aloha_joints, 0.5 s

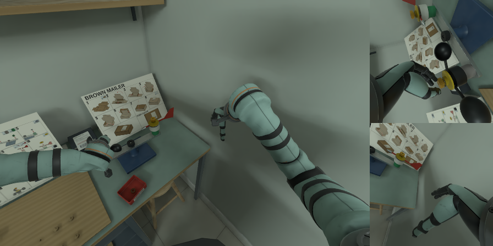R joints 37 37 -13 126 89 -143 97, 452 -215 302, 0 0 -100, 100 -2 0, 81, tips 13 -10 103, 18 89 104, 3 90 105. L joints 71 55 -91 109 41 -98 76, 541 260 200, 36 73 -58, -90 44 0, 14, tips 12 -25 105, 20 -52 106, 5 -51 105. Torso joints 329. Base. Camera 101 -17 685, 71 -15 -68, -20 -98 1
[1.246, 0.961, -1.589, 1.894, 0.718, -1.705, 1.323, 0.18, 0.012, -0.025, 0.105, 0.020, -0.052, 0.106, 0.005, -0.051, 0.105, 0.638, 0.646, -0.224, 2.204, 1.548, -2.492, 1.701, 1.00, 0.013, -0.010, 0.103, 0.018, 0.089, 0.104, 0.003, 0.090, 0.105, 0.329, 0.000, 0.000, 0.000]

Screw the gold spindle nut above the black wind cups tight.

[1.279, 0.976, -1.598, 1.912, 0.749, -1.711, 1.324, 0.16, 0.012, -0.027, 0.105, 0.020, -0.052, 0.106, 0.006, -0.052, 0.105, 0.641, 0.648, -0.225, 2.204, 1.552, -2.494, 1.705, 1.00, 0.013, -0.010, 0.103, 0.018, 0.089, 0.104, 0.003, 0.090, 0.105, 0.328, 0.000, 0.000, -0.001]
